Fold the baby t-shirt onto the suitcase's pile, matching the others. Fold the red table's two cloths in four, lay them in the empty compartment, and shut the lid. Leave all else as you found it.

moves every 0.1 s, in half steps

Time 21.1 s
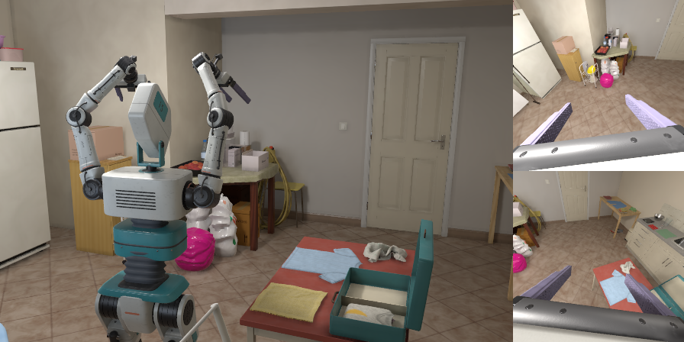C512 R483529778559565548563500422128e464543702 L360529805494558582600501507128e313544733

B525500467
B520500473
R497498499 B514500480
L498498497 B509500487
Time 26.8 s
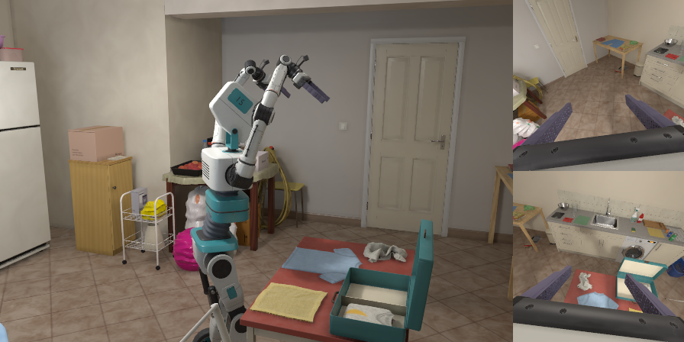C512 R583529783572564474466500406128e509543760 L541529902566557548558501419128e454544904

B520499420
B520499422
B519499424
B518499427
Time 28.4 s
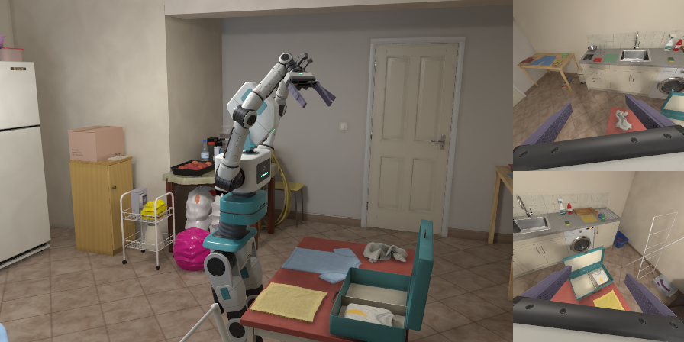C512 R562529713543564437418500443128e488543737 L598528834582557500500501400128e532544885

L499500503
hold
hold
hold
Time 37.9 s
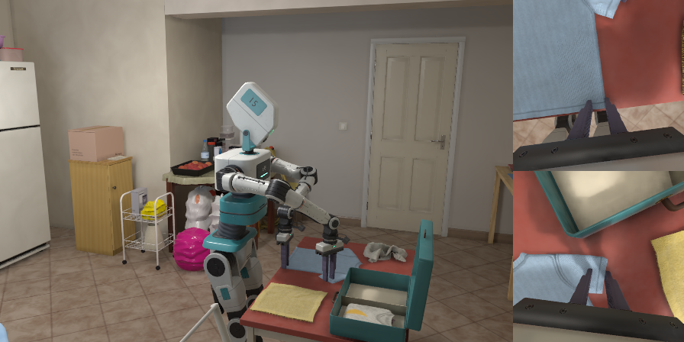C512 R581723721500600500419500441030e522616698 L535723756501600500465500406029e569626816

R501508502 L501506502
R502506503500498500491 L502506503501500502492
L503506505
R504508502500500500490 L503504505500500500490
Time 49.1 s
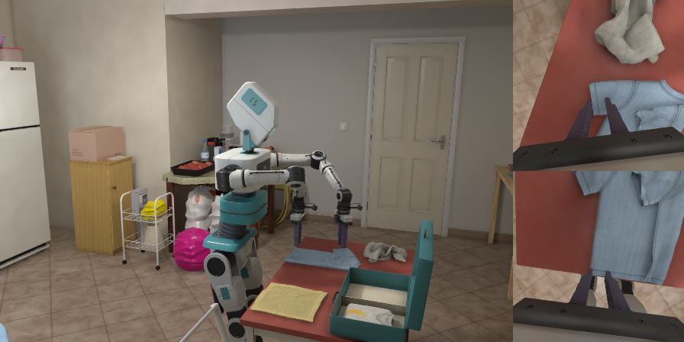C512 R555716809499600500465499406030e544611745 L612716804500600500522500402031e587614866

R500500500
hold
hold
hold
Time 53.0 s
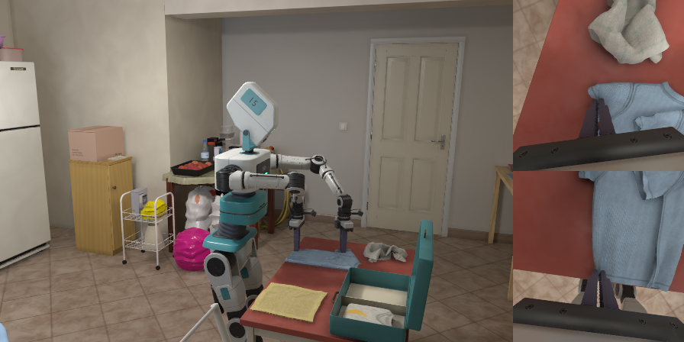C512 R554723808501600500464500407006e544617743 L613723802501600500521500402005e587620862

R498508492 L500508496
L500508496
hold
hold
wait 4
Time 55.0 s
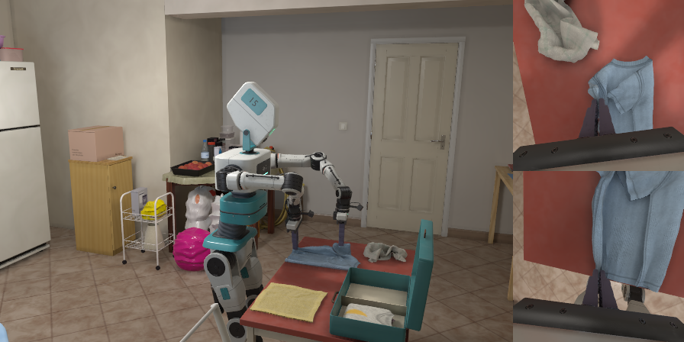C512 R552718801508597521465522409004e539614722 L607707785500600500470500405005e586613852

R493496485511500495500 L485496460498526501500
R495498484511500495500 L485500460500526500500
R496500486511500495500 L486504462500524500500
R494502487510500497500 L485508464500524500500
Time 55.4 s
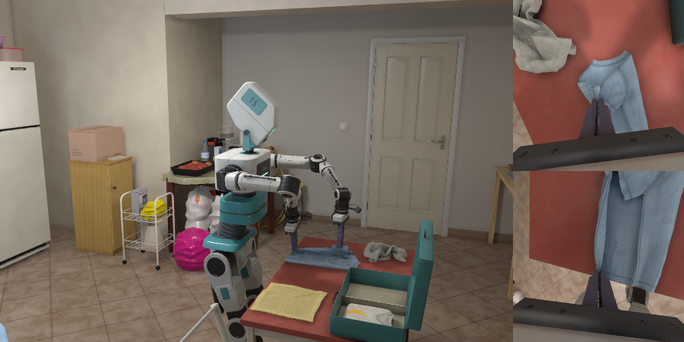C512 R550717797511595529466531411004e534615714 L604707776500600500452500412004e584615845

R495504489510500497500 L486512466500524500500
R495504489511500495500 L489516467500524500500e488512465
R495504489511500495500 L488520470500524500500e487512468
R497504490512500497500 L488522472500526500500e488516472
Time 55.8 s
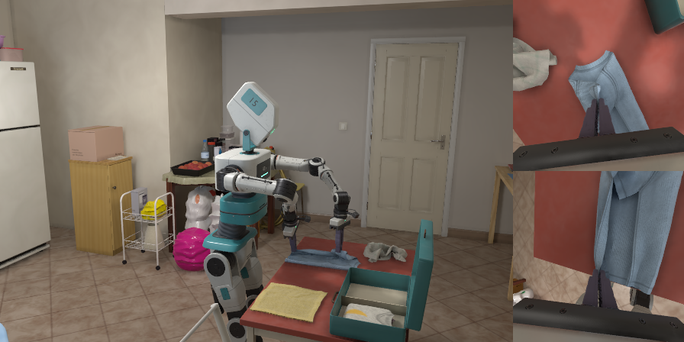C512 R549718795514592537467539414004e530617706 L601710769499600501437500423004e581618837

R497506490510500497500 L492524475499526498500e489520474
R498506492510500497500 L494526478499524498500e489522478
R497506495511500495500 L493526481500524500500e488520480
R497506495511500495500 L495526484500522500500e488518484
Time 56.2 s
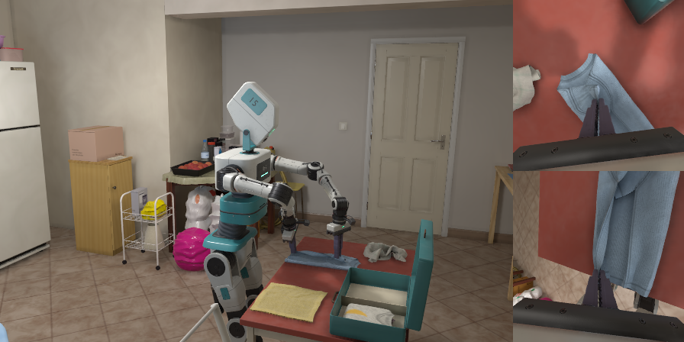C512 R549719793516588544469547417004e525620700 L599716764500600501423500436004e579623832

L498518492500514500500e493508488
R500502500 Le498502497
hold
hold
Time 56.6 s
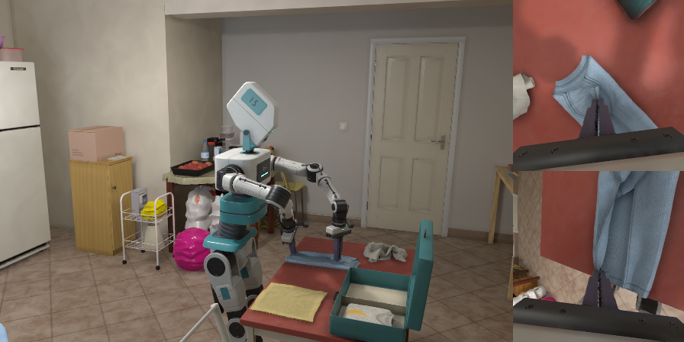C512 R549719793517587546469549419004e523622699 L599718763500600501419500441004e578624830

R501498497500500500510 L499500498499500498507
R500496496502500499518 L499498498497500499518
R498496497 L497498499
R496496498500500500514 L496498498500500500524
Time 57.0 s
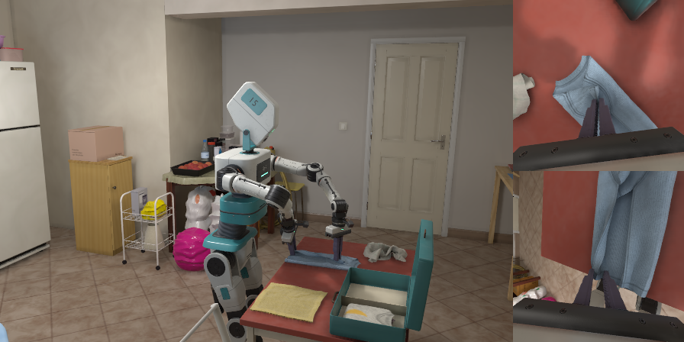C512 R548719792518587547469550419022e522621698 L598718763500600500419500441014e578624831

R498494492500500500500 L494498494
R497492488500500500506 L490498492500500500506
R493492485 L488498491
R492492484 L487496489
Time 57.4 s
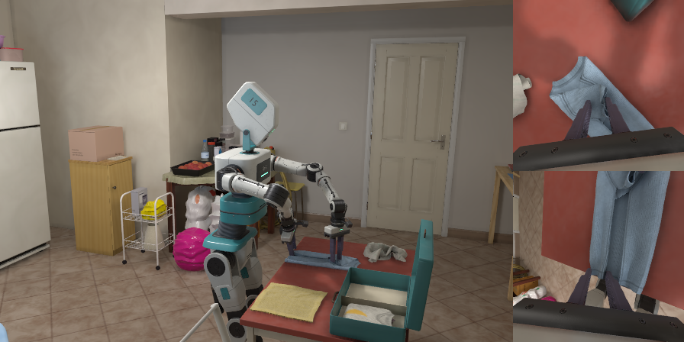C512 R547717790518587547469550419034e520620696 L596717762500600500419500441034e578624830

R492492479498500501500 L484492489
R492490475497500502500 L480486486
R489488474497500502500e480490482 L480484486
R490488471496498500500e475494478 L483482492
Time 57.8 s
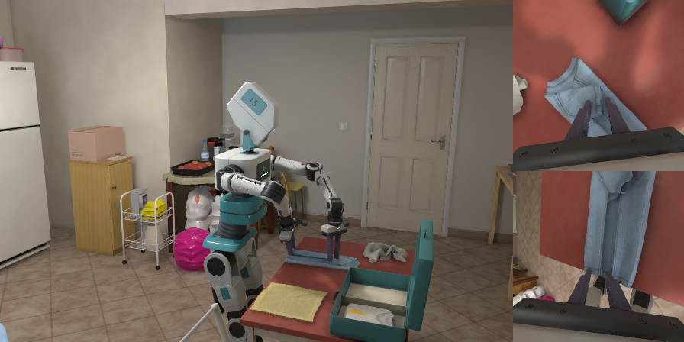C512 R545715785517588545469548418034e517617693 L592715759500600500419500441034e577622828

R490484471491488501500 L487476510500506500500
R491478470487478501500e493468497 L497466530500514500500
R490478471485474502500e489480493 L502464541500516500500
R488476470486474504500e490482495 L501462539501514502500
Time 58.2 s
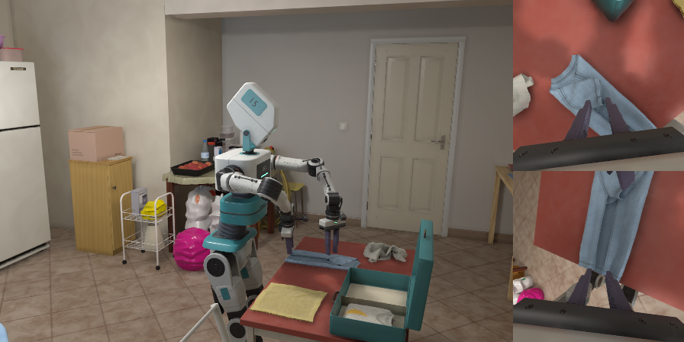C512 R543711778511591539480541411034e514611690 L591708764501600500415500448034e580617835

R488476470485472502500 L500462538501516502500
R490478469485472502500 L499464540501516502500
R490476469485472502500 L502464541500516500500e512468542
R490476469485472502500 L501464539500514500500e509466541
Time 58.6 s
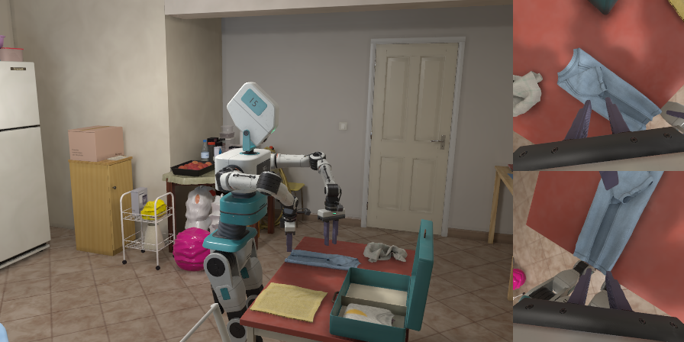C512 R541705771502595530499530405034e513605690 L591700773500600499409500459034e584610845

R489476467485474502500 L501464539501514502500
R493478469485476502500 L500466538501514502500
R496486482491484501500 L500478523500510500500
hold
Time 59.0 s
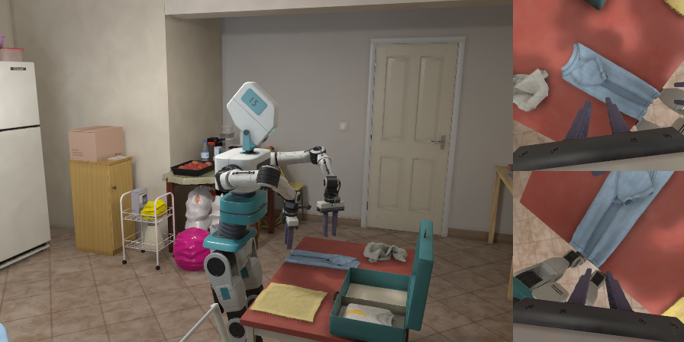C512 R539701765496598521516521403034e512600691 L591693780500600499405500467034e585605853

hold
hold
hold
hold
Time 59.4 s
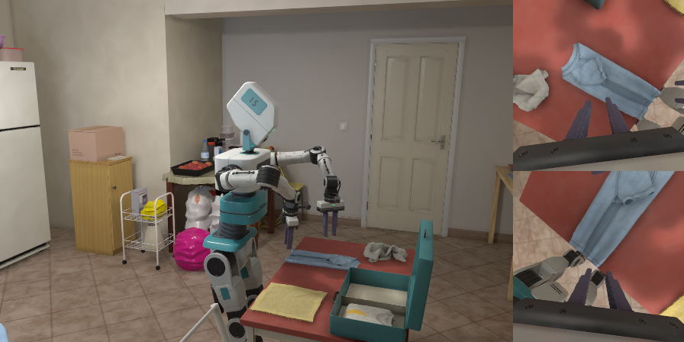C512 R539701765496598521516521403034e512600691 L591693780500600499405500468034e585605853

L493504535500512500500
L487508571498524501500
L485508587496530500500
L484508585497530499500e498494585
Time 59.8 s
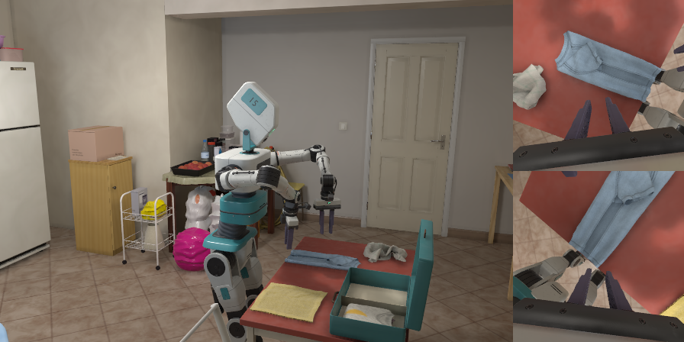C512 R539701765496598521516521403034e512600691 L589694792500600498402500482034e586605866

L482508581498530501500e493494577
L483508580498530501500e488498584
L483510583498530501500e484506585
L484510585498530501500e477504582
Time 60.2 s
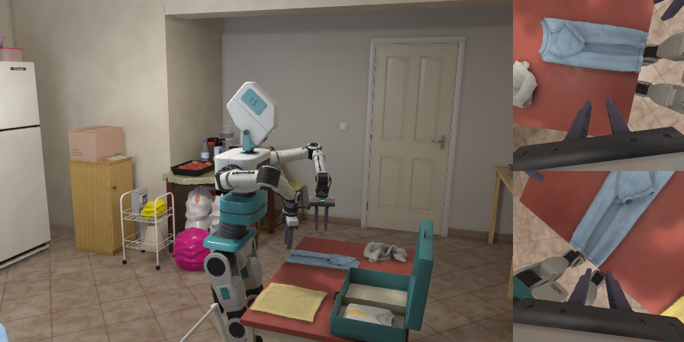C512 R539701765496598521516521404034e512600691 L585696813499600495400500508034e583605885

L484508582498530501500
L483508580498530501500
L483510583500530500500
L484508578500526500500
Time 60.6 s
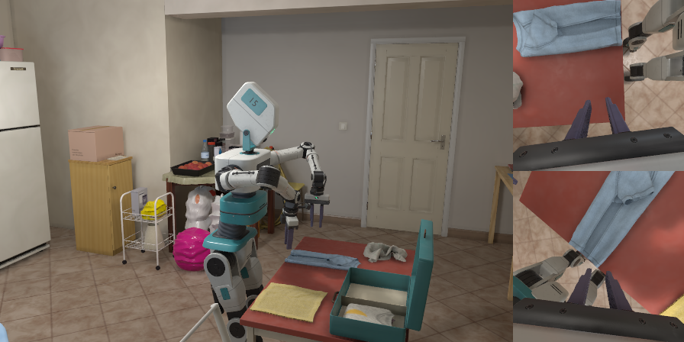C512 R539701765496598521516521404034e512600691 L581698829498600494404500529034e576607904

L490504548500516500500
hold
hold
hold
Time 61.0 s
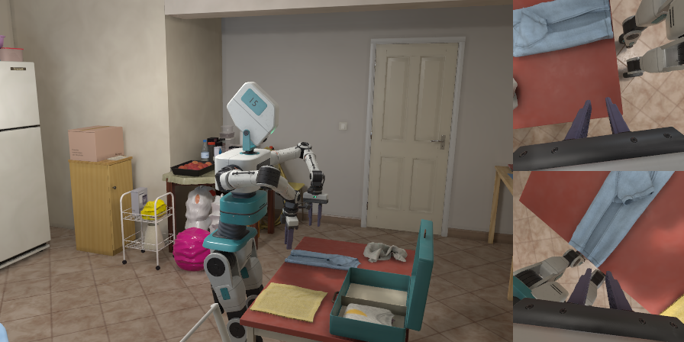C512 R539701765496598521515521403034e512600691 L580699835498600494406500535034e572608910

hold
R498500504501502502500
R494500509505506504500
R488498519507510507500e503498501
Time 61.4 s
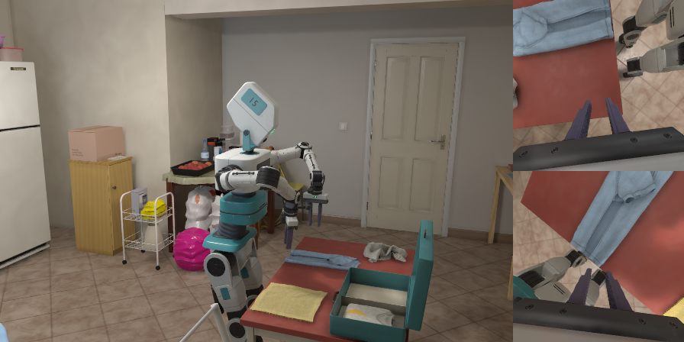C512 R538701767495597523512524404034e512600691 L580699835498600494406500535034e572608910

R482494532512516512500e505498504
R478492541515524517500e504502502
R475490551518530522500e504506500
R474484561522534524500e505508501
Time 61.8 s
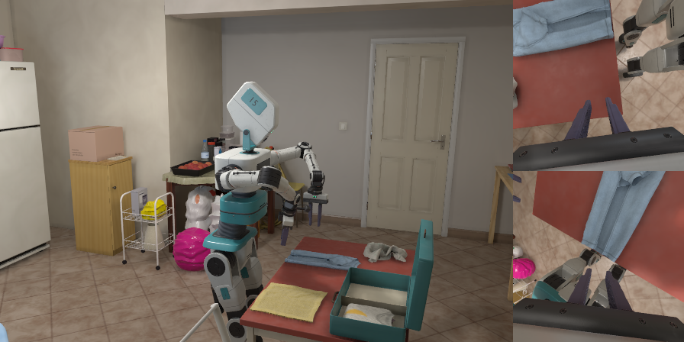C512 R533698777488592536489535407034e513600692 L580698835498600494406500535034e572608910

R473478568524540528500e503508501
R476472573525548534500e503510501
R483464576527554540500e503510501
R492458580527558544500e505512501
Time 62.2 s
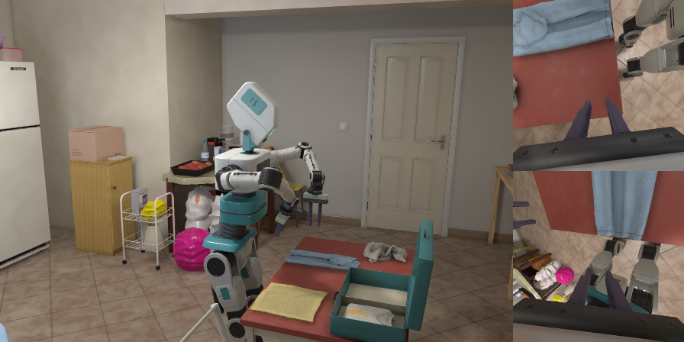C512 R529692793483579559446542427034e514602693 L580699835498600494406500535034e572608910

R501454579527564549500e504512500
R515450575526568554500e504514500
R529450567526572559500e503516501
R546450556525576564500e502512499
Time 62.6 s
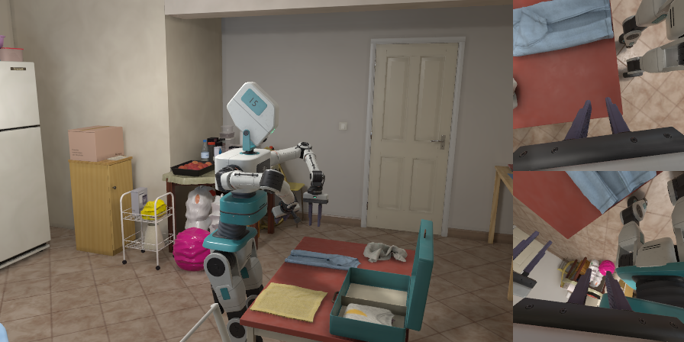C512 R533681809491559580405518476034e516604693 L580699835498600494406500535034e572608910

R559456543523578568500e503512501
R573464531521582569500e502510499
R579474515519584570500e500508500
R584484496519584573500
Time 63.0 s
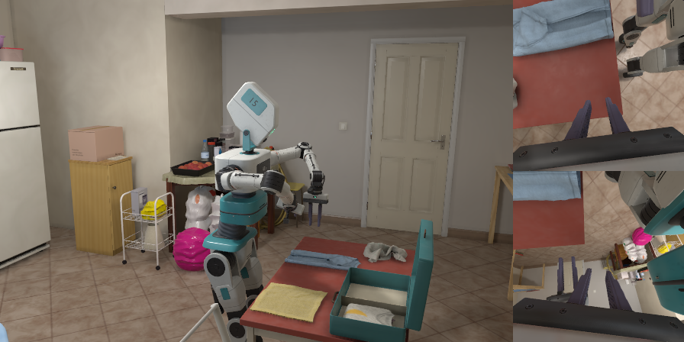C512 R550674814516548586413465535034e517605694 L580699835498600494406500535034e572608910

R583498478517586574500
R580512463515586575500
R568524449514586573500e497498499
R555534436512586570500
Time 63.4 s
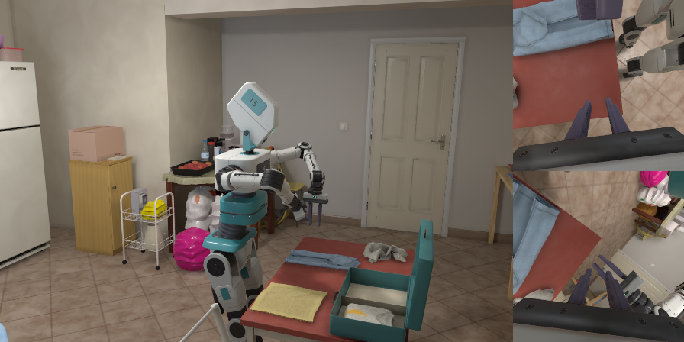C512 R566677805541555573482427566034e516604694 L580699835498600494406500535034e572608910

R536544429509584569500
R520550425508582568500
R502552422505580565500
R483552422501578560500
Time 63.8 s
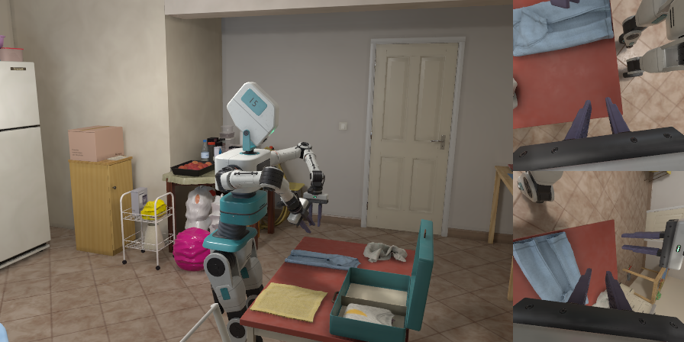C512 R570687790547572551550431552034e516601694 L580699835498600494406500535034e572608910

R467550426499572557500
R456544431497568553500
R447538436495564550500
R440530443494558544500
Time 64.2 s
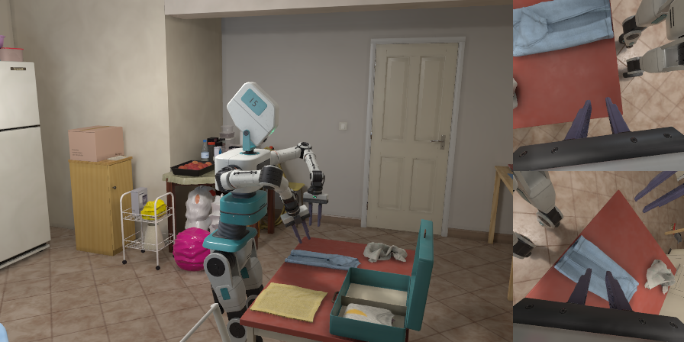C512 R558697773532591526593465509034e515600693 L580699835498600494406500535034e572608910

R438524449492550540500
R439518458491544536500
R443512464491540531500
R449506470491532527500
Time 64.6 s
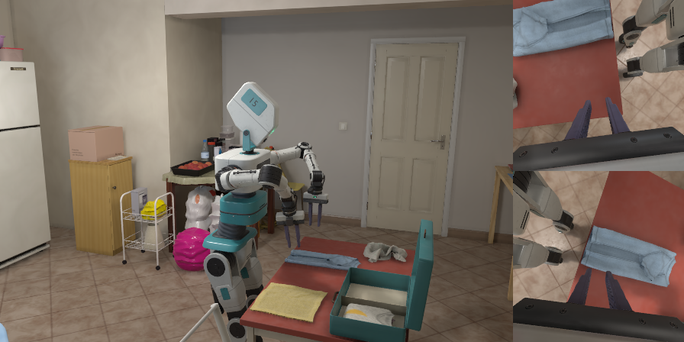C512 R545701764514598512597489478034e514599693 L580699835498600494406500535034e572608910

R456504478493526523500
R465502484494520518500
R477500488494514513500
R487500494497508507500
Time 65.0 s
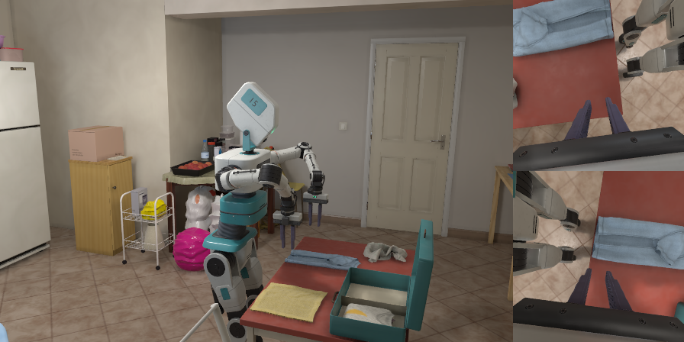C512 R539701760503600507594499465034e514598693 L580699835498600494406500535034e572608910

R493500497499502503500
R497500499
hold
hold
R503510510 L480512470
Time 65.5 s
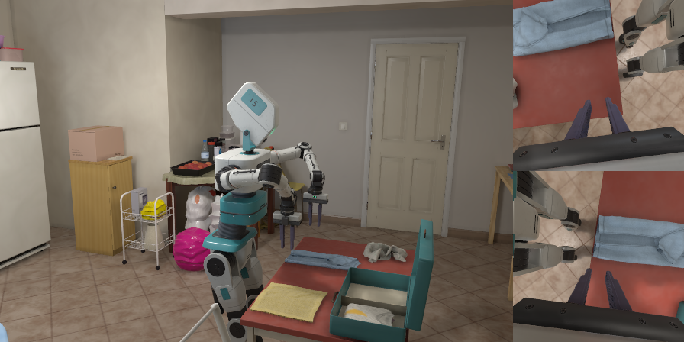C512 R538701760503600507593500464034e514598693 L580699835498600494406500535034e572608910

R506518517 L455522438e540498436
R509522518 L447524425e545502421
R509520518 L448524426498500501500e539508422
R507520519 L447526429e533514416
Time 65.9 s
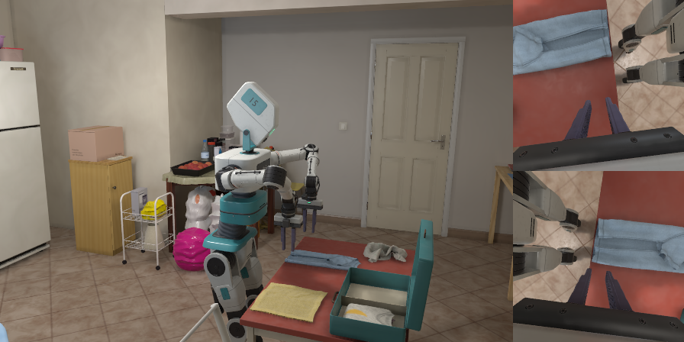C512 R539705763502600507594500465034e519601697 L571703822498600494406500535034e581609894

R507520519 L447524429
R507520519 L448524426
R507520519 L449524428
R507520519 L449524428498502501500
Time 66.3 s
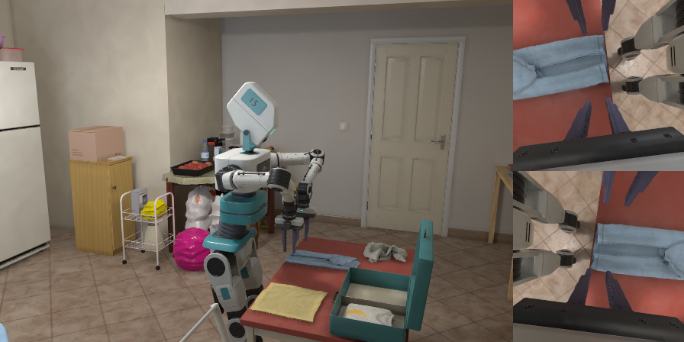C512 R541710768502600507593500465034e524604701 L558709804497600494406500535034e586614873

R506518517 L452522433
R505512511 L471514459e499510444
L490504487e500496484
Le500500504
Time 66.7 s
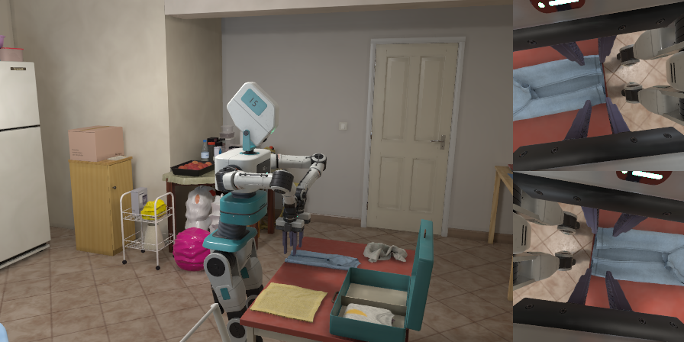C512 R542713771502600507593500465034e527607703 L551712795497600494407500536034e587617860

hold
hold
R502516499 L502516499499500498500
R503532501 L502534499
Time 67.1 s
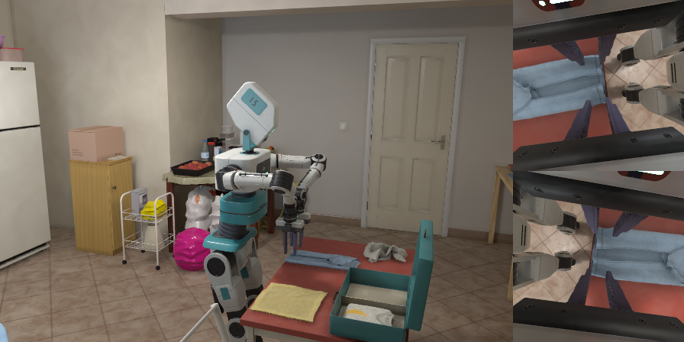C512 R542714771503600507593500465034e527607703 L551714795497600493407500536034e587618861

R501540502 L502540499
R503536501 L503536498
R502522499 L502522499
hold
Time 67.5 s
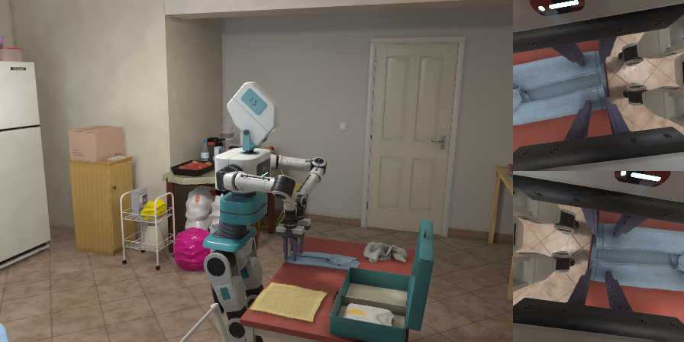C512 R543721771502600507594500465034e528613705 L552721795498600493407500536034e586623860

hold
hold
R500500500 L500502500
R500502500
R500504500498500501500 L499504498
